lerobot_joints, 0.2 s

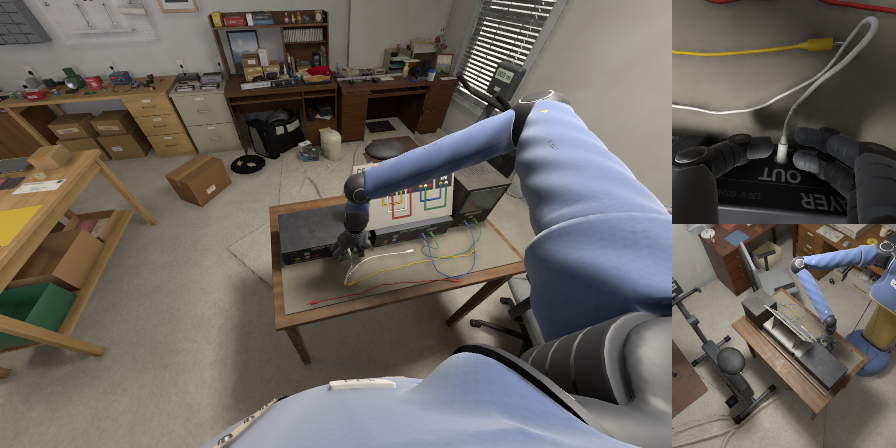R joints 91 40 -119 120 -62 -22 73, 622 -192 45, 15 0 -99, -6 100 -1, 23, tips 0 -24 158, 15 21 160, -15 22 160. Torso joints 777. Base. Camera 133 -24 810, 65 -15 -75, -23 -97 0
{"j1.pos": 90.7, "j2.pos": 40.1, "j3.pos": -119.4, "j4.pos": 120.5, "j5.pos": -62.4, "j6.pos": -22.4, "j7.pos": 73.0, "grip.pos": 15, "thumb_x.pos": 0.0, "thumb_y.pos": -23.7, "thumb_z.pos": 158.3, "index_x.pos": 15.2, "index_y.pos": 21.4, "index_z.pos": 160.0, "middle_x.pos": -15.2, "middle_y.pos": 22.0, "middle_z.pos": 160.0, "t1.pos": 776.5, "forward.pos": 0.0, "left.pos": 0.0, "turn_left.pos": 0.0}

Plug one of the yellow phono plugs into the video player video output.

{"j1.pos": 90.7, "j2.pos": 40.2, "j3.pos": -119.3, "j4.pos": 120.7, "j5.pos": -62.5, "j6.pos": -22.5, "j7.pos": 73.2, "grip.pos": 15, "thumb_x.pos": 0.0, "thumb_y.pos": -22.6, "thumb_z.pos": 158.3, "index_x.pos": 15.2, "index_y.pos": 21.7, "index_z.pos": 160.2, "middle_x.pos": -15.2, "middle_y.pos": 22.2, "middle_z.pos": 160.0, "t1.pos": 776.5, "forward.pos": 0.0, "left.pos": 0.0, "turn_left.pos": 0.0}
